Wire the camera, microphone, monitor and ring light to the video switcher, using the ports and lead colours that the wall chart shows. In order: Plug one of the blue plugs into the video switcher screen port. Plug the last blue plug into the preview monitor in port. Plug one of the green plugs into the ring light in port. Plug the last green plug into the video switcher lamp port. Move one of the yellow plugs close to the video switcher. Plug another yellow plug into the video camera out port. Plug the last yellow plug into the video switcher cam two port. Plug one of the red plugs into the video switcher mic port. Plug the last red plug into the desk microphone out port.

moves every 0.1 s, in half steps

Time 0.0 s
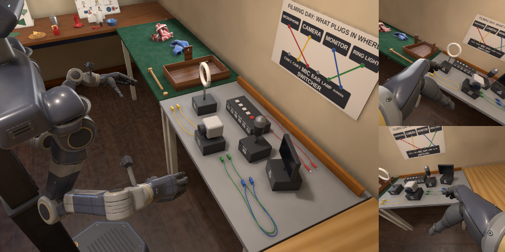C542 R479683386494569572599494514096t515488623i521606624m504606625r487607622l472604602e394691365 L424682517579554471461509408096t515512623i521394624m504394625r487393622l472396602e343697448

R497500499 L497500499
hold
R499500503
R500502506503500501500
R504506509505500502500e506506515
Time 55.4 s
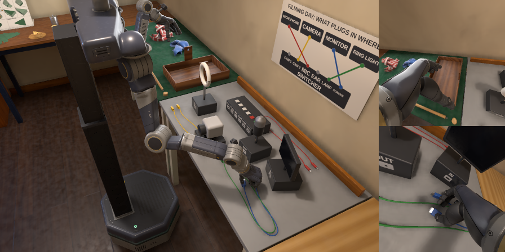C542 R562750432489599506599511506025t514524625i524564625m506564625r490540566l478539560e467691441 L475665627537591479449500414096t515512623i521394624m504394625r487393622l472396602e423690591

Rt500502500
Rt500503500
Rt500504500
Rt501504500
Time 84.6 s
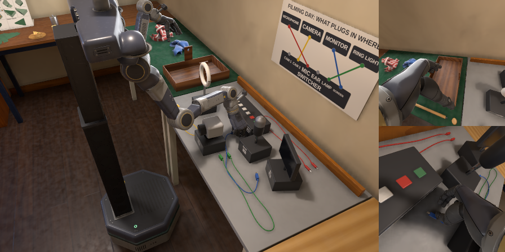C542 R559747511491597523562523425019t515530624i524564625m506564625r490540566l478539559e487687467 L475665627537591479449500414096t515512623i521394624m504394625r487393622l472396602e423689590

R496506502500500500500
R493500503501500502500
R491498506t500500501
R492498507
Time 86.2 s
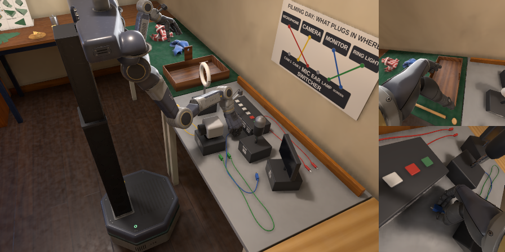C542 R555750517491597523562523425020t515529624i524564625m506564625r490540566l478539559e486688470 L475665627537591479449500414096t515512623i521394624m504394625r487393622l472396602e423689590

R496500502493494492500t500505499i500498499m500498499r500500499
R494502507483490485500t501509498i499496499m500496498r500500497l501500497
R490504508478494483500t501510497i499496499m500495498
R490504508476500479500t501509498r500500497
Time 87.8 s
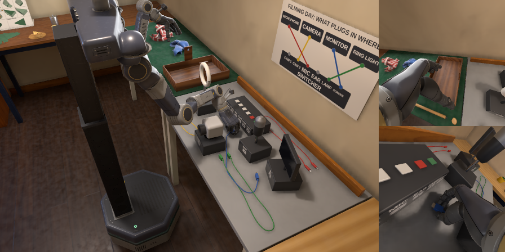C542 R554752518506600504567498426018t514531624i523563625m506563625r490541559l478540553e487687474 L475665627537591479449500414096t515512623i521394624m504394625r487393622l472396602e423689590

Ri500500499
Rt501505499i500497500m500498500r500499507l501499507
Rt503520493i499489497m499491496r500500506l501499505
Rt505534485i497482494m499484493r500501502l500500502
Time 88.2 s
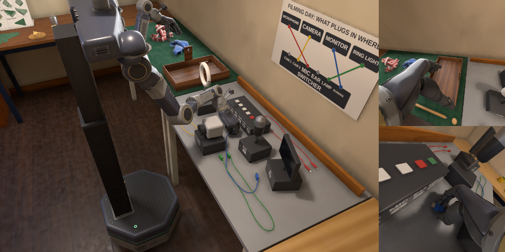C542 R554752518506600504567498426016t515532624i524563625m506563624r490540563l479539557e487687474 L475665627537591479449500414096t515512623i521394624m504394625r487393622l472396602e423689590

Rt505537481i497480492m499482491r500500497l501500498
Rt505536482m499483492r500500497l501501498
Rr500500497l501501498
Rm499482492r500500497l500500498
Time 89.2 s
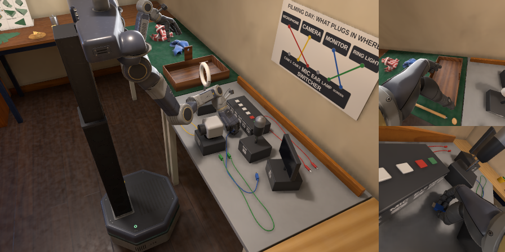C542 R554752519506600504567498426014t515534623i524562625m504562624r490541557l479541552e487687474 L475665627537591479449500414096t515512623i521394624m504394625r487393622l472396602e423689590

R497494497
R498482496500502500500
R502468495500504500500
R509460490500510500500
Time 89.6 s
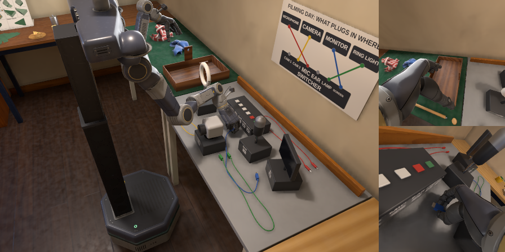C542 R554747518506600503566499424014t515533623i524562625m504562624r490543556l478542551e487687473 L475665627537591479449500414096t515512623i521394624m504394625r487393622l472396602e423689590

R515460485502516499500
R522470476502524499500
R528484469502528499500
R532498467501530497500
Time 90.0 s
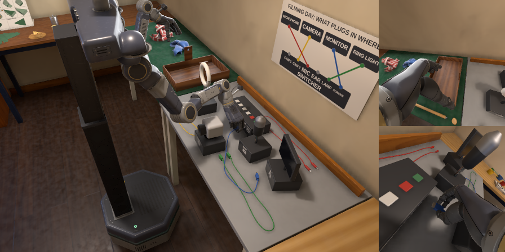C542 R560742513508600504550499414014t515533623i524562625m504562624r490543556l478542551e490685474 L475665627537591479449500414096t515512623i521394624m504394625r487393622l472396602e423689590

R531506470501528497500
R525508477499520498500
R517506484499512498500
hold
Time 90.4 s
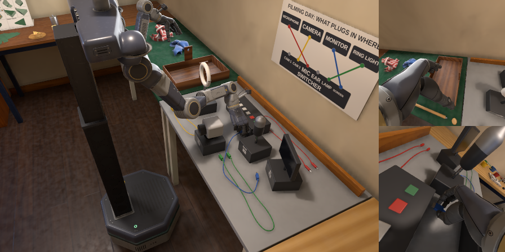C542 R565744508509600502538498408014t515533623i524562625m504562624r490543556l478542551e494681477 L475665627537591479449500414096t515512623i521394624m504394625r487393622l472396602e423689590

hold
hold
hold
R504500500
R509498505499500503500t504536482i496480492
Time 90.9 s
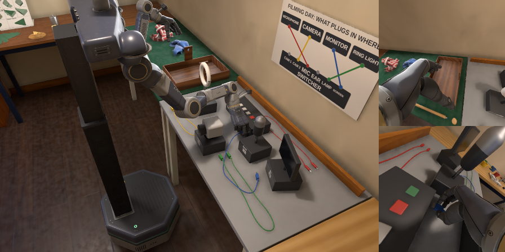C542 R566744509509600502538498408014t515533623i524562625m504562624r490543556l478542551e495681478 L475665627537591479449500414096t515512623i521394624m504394625r487393622l472396602e423689590

R509498507
R509498507498500501500
R508498503
R510496503500502500500
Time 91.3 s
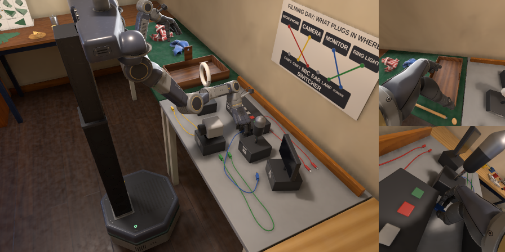C542 R568744510508600501538498407014t514534623i521563625m504562624r490543556l478542551e497678481 L475665627537591479449500414096t515512623i521394624m504394625r487393622l472396602e423689590

R510498503501504497500
R510498504502508495500
R510498504503512492500
R510498504503516492500
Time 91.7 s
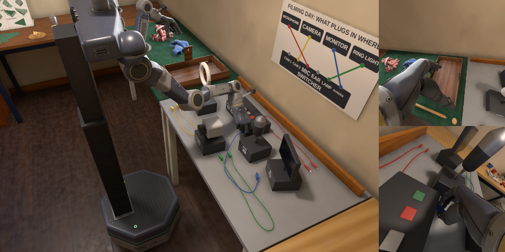C542 R569744511511599501531498405014t511533623i520562625m504562624r490543556l478542551e499676484 L474665627537591479449500414096t515512623i521394624m504394625r487393622l472396602e423689590

R513496505503514492500
R513496505501510493500
R513496505502504495500i500481492m501481490
R513494505
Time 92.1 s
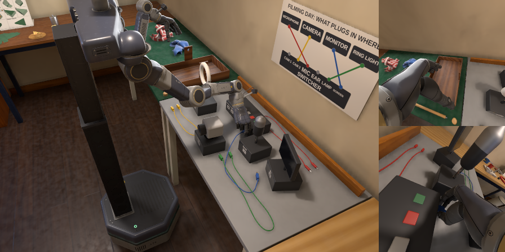C542 R571744511514599501524498403014t510534623i521561625m503563624r490543556l478542551e500673488 L474665627537591479449500414096t515512623i521394624m504394625r487393622l472396602e423689590

hold
hold
hold
R505496502
R503498501502500499500t507528488i499486494m503483492
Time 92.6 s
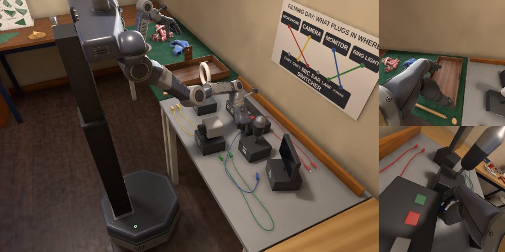C542 R571744511514599501524498403014t510534623i522561625m502563624r490543556l478542551e500673488 L475665627537591479449500414096t515512623i521394624m504394625r487393622l472396602e423689590

R502498499t502510497i500495498m501495498
R502500499t500499500i500501500m499501500
Rt500498500i499502500m498502500
R500496500500500500500t500497500i499503500m499503500
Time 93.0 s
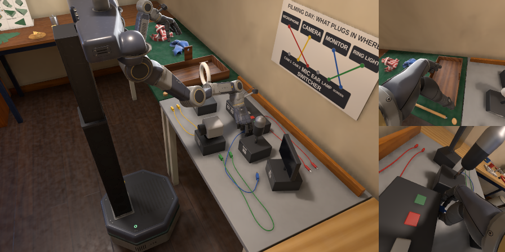C542 R571744511514599502524498403018t509531623i522563625m503565625r490543556l478542551e500673488 L475665627537591479449500414096t515512623i521394624m504394625r487393622l472396602e423689590

R497488497t500496500i500504500m499503500
R494478496t503494500i501505500m501505500r500500503l500498504
R489462494t504495501m503504501r500499504l500499503
R486446493t504497501m503501500r500498507l501498506
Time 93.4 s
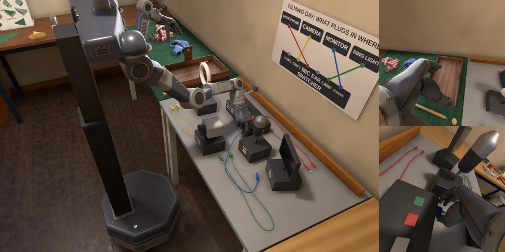C542 R571740511514599502524498403029t512526623i522568625m504570625r490542559l478540554e500675485 L475665627537591479449500414096t515512623i521394624m504394625r487393622l472396602e423689590

R486446493t503499501i501500501m502498500
R491456493m501498500r500500503l500500503
R493476494r500500502l500500502
Rr500500502l500500502
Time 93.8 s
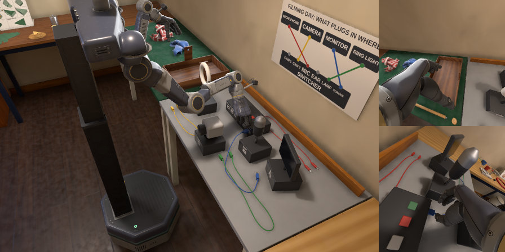C542 R569730510514599502524498403029t514525624i523568626m506569625r490541564l478540558e499677481 L475665627537591479449500414096t515512623i521394624m504394625r487393622l472396602e423689590

hold
Rr500499501
Rr500499501
R492494490500496500500e500504485
R484488481499492498500t501501500i500499500
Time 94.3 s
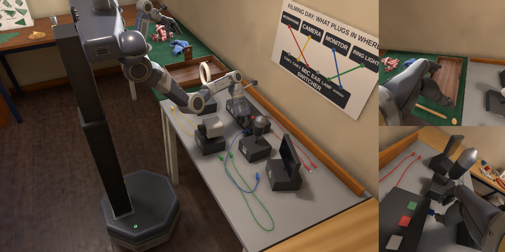C542 R568730509514599502525498403029t515525624i523568626m506569625r490540566l478539559e499678479 L475665627537591479449500414096t515512623i521394624m504394625r487393622l472396602e423689590

R469480467499488498500m500499500
R457472453500482500500m501500500
R449466439500476500500t500505499i500497499m500498499r500500499
R448464431500472500500t500502500i500498500m500498500r500501500
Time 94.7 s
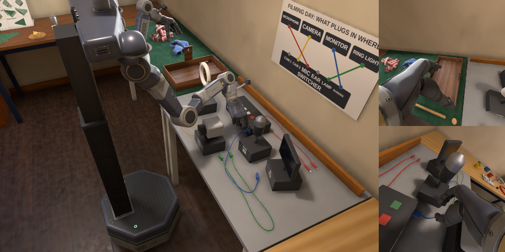C542 R560724500514599503538498407026t515526624i523567625m506568625r490540566l478539559e489686467 L475665627537591479449500414096t515512623i521394624m504394625r487393622l472396602e423689591

R463472424500472500500t500505499i500496499m500497499
R482484419502470499500t501511497i499494498m500494498r500500497l500500497
R508496415502468499500t500499500i500501500m500500501r500499500l501500500e433520458
R528506409504468500500m500501501r500500501e448512467
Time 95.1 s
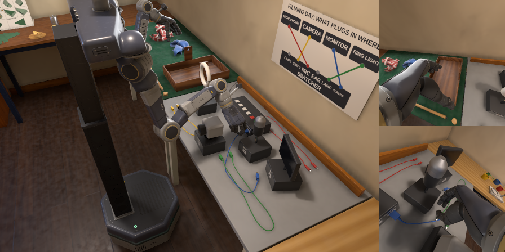C542 R556720483513599508558499419013t516534622i523562624m506563624r490540564l479539558e472693456 L475665627537591479449500414096t515512623i521394624m504394625r487393622l472396602e423689591

R538514407504468500500r500500502l500500502e460508475
R542520407504468500500m500501500
R538528409504468498500
R534538413504466498500
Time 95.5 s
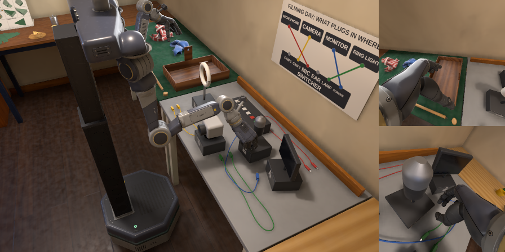C542 R564725463509599514576502435023t515528624i523566625m506566625r490540566l478539560e465694451 L475665627537591479449500414096t515512623i521394624m504394625r487393622l472396602e423689591

R529550417503466497500
R527558422502468495500
R522556433502472495500e501492471
R518548443502478495500
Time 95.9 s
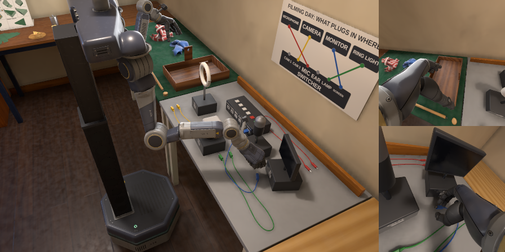C542 R570737446508598518590501456023t515528624i523566625m506566625r490540566l478539560e464693446 L475665627537591479449500414096t515512623i521394624m504394625r487393622l472396602e423689591

R511534459501484497500
R505520474501490497500
R502508488
R498502496
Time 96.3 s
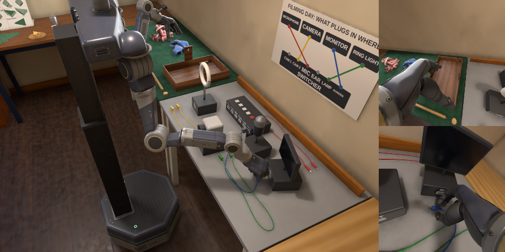C542 R572742440508598520593500464023t515528624i523566625m506566625r490540566l478539560e465692443 L475665627537591479449500414096t515512623i521394624m504394625r487393622l472396602e423689591

hold
R498498501500500500500
R500500500
R501508502492496497500t500505499i500498499m500498499r500500499l501500499
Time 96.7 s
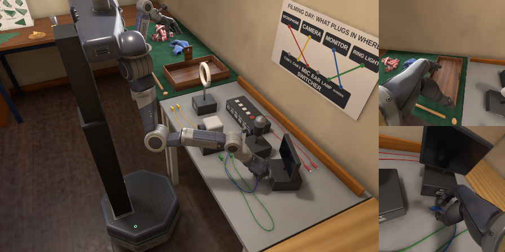C542 R572742440508598520593500464023t515528624i523566625m506566625r490540566l478539560e465692443 L475665627537591479449500414096t515512623i521394624m504394625r487393622l472396602e423689591

R504514505486492493500t500502500i500498500m500498500r499500500l501500500
R507522506485490491500t500507499i500497499m500497499r500500499l500500499
R506526504485490491500t501515495i499493498m500493497r500500497l500500498
R502526504t500499501i500500501m500500501r500500501l500500501
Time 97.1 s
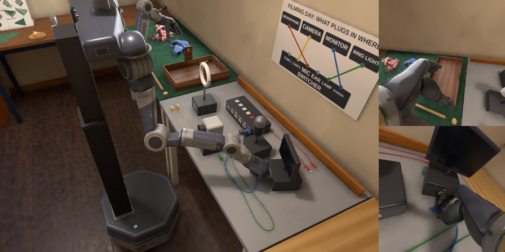C542 R574747440512599510595491471011t515536622i523562624m506562624r490540565l479539559e464693444 L475665627537591479449500414096t515512623i521394624m504394625r487393622l472396602e423689591

R498522501497498497500t500501500i500499500m500499500r500501500l501500500
R497514499t499490503i501504501m500504502r500500502l500500501
Rt500493502m500502501
Rt500495501
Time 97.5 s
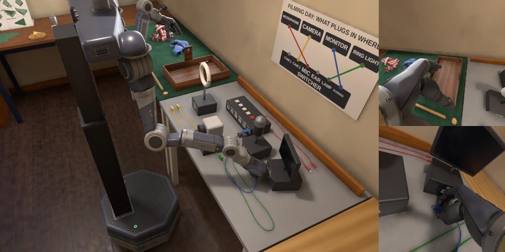C542 R574750440514599508595489472017t515531624i524563625m506564625r490540566l479539559e464693445 L475665627537591479449500414096t515512623i521394624m504394625r487393622l472396602e423689591

Rt500504500i500498500m500497500
R497498499t500506500i500497501m500495500
Ri500496500m500495500
Rt500504500i500496500m500495500
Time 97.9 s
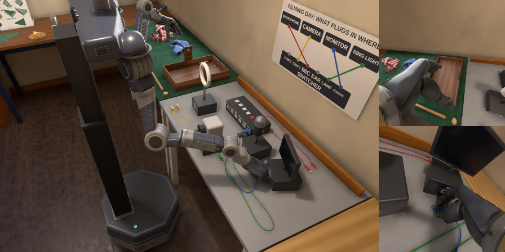C542 R574750440514599508595489472011t515534625i524561626m506560626r490540566l478539559e464693445 L475665627537591479449500414096t515512623i521394624m504394625r487393622l472396602e423689591

Rt500499500i500494500m500499500
hold
Ri500495500
Rt501517494i498494497m500492496r500500499l500500499
